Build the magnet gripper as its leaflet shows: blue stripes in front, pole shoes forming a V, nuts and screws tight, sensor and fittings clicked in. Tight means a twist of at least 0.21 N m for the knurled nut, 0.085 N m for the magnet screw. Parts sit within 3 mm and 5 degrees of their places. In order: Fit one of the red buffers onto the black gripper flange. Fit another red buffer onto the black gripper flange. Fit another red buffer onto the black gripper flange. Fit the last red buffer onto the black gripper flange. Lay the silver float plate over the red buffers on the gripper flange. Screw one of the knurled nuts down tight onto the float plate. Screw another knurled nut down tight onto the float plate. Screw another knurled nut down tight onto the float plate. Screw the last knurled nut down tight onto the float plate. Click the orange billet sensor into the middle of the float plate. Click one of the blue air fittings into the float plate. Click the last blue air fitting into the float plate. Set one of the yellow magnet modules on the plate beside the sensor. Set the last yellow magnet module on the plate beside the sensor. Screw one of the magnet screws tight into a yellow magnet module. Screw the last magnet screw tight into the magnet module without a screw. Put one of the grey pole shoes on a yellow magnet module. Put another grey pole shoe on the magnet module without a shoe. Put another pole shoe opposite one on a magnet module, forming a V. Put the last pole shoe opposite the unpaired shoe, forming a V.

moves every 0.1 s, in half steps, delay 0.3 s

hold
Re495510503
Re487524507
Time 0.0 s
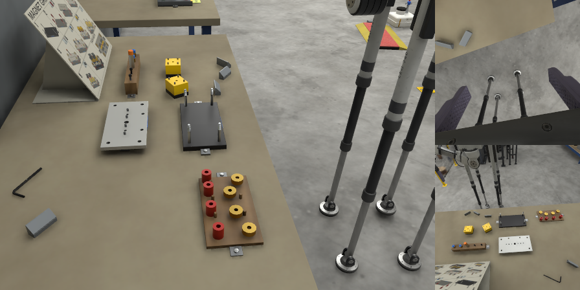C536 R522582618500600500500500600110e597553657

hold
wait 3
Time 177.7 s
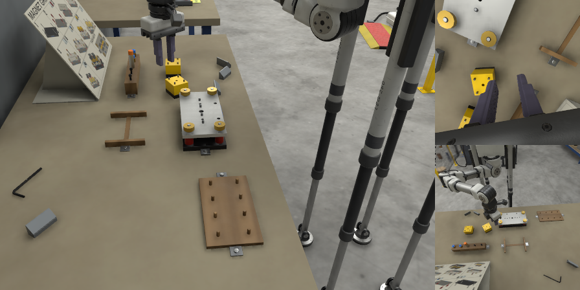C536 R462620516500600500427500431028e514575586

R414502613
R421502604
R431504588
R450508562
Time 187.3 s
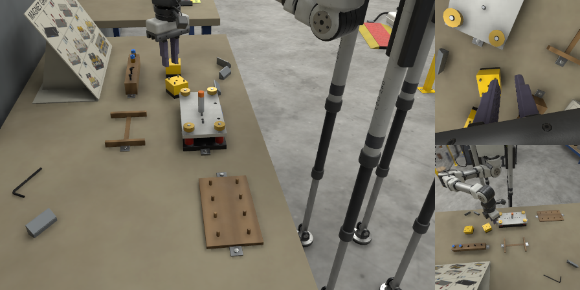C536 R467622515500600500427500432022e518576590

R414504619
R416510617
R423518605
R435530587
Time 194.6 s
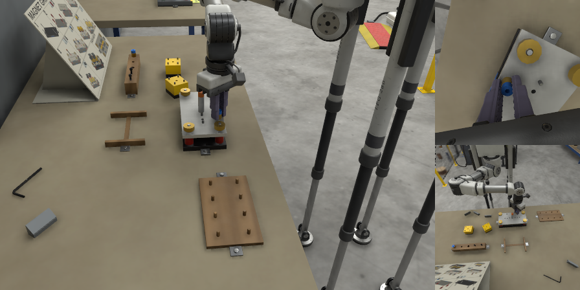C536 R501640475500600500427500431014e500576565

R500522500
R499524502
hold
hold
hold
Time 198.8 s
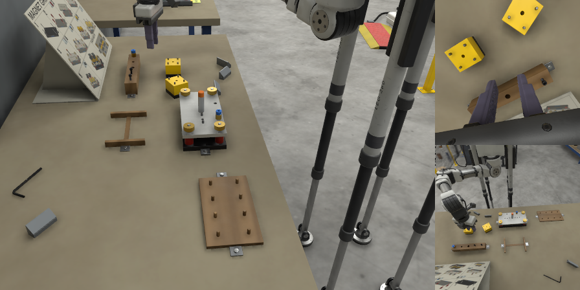C536 R449621550501600500483500401028e524577596

R445546574502486501500
R465546544502492501500
R481536518
R493520502
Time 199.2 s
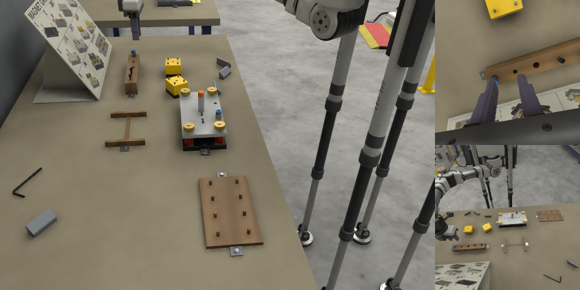C536 R435624570501600499501499400028e520580592

hold
R500500497
hold
hold
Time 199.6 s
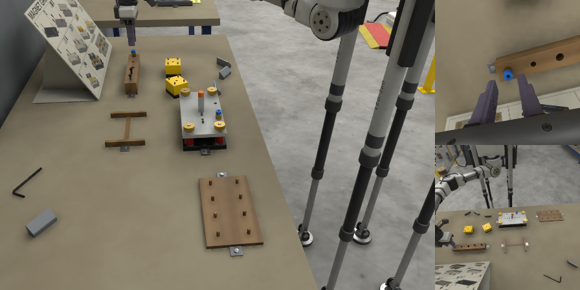C536 R430632579501600500506500400028e518583591

hold
R500520500
R500540500
R500554500
R500548500
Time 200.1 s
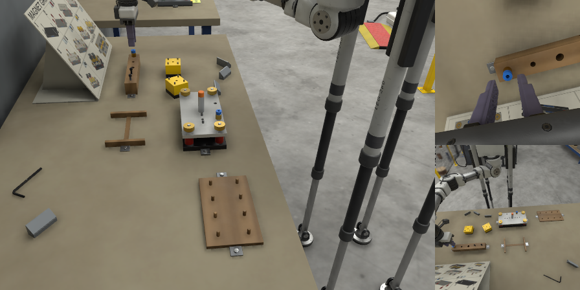C536 R430632578501600500506500400028e518583591

R500530500
hold
hold
hold
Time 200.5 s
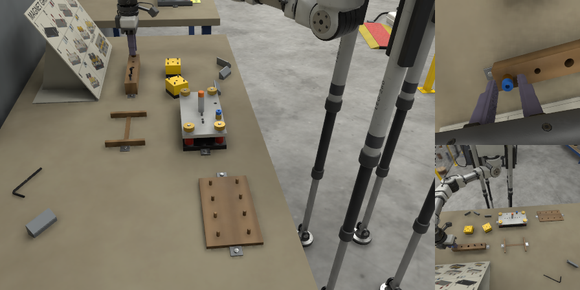C536 R429641578501600500506500400028e518587591

R500500500500500500471
hold
hold
hold
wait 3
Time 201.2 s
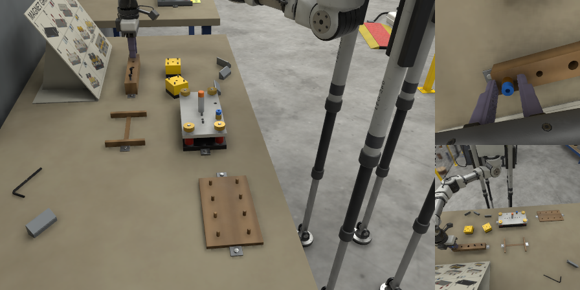C536 R429643578501600500506500400023e518588591

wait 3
R500480500
R501460498
R510446488
R524450473
R546458447
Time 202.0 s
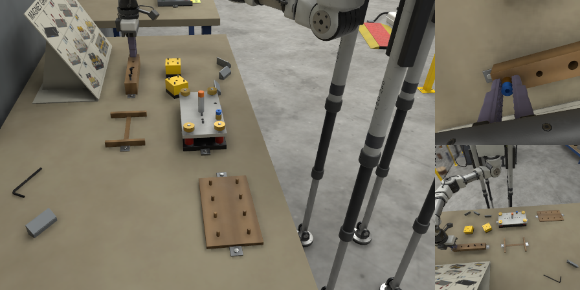C536 R429642578501600500506500400014e518588591

R564468423
R578480406e533496526
R585490399e528506523
R587498395
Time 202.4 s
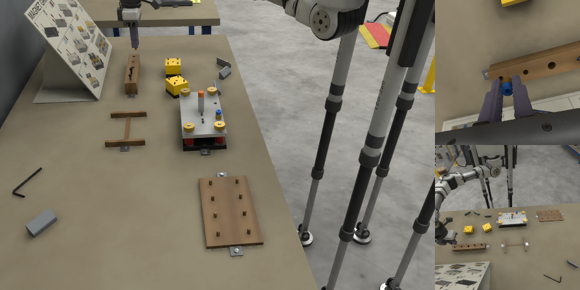C536 R432633575500600500506500400014e521583594

R590500395
R590500395
R588500394
R587502395
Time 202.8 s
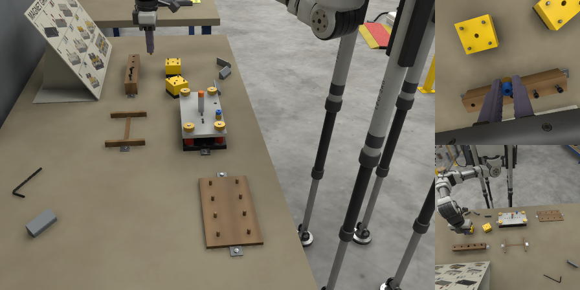C536 R450629553500600501506501400014e527582598

R588502394
R588500394
R588500394
R588502394e456496462
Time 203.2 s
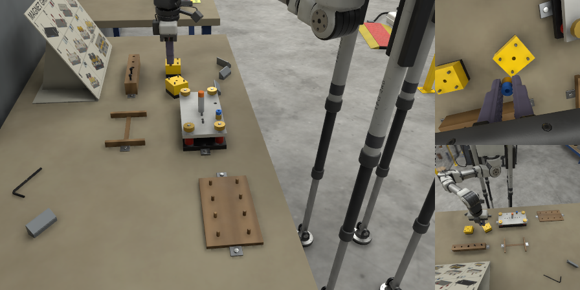C536 R467629533500600501506501400014e527581598

R586506397
R578514406
R564522423
R541526449
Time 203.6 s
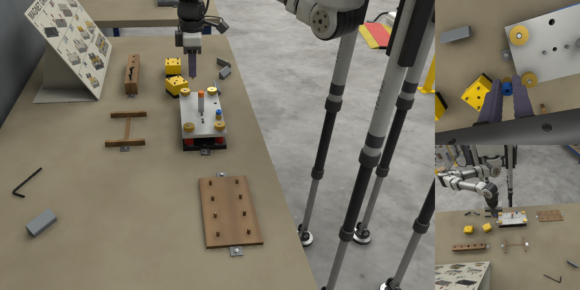C536 R485629512500600501506501400014e521579593

R521526474
R508518491
hold
hold
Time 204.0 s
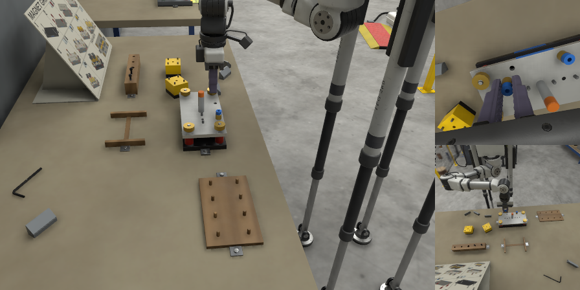C536 R497633496500600501506501400014e512578584

hold
hold
R500510500
R500522500
R500528500
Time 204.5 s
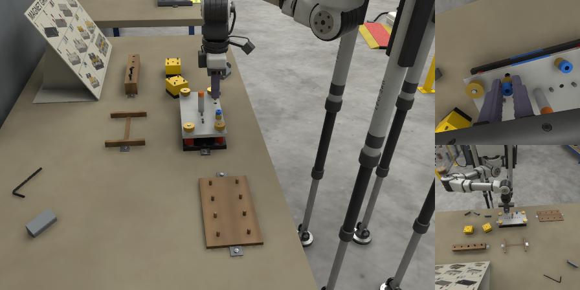C536 R498635495500600500506500400014e512579584

R500524500
hold
hold
R500510500
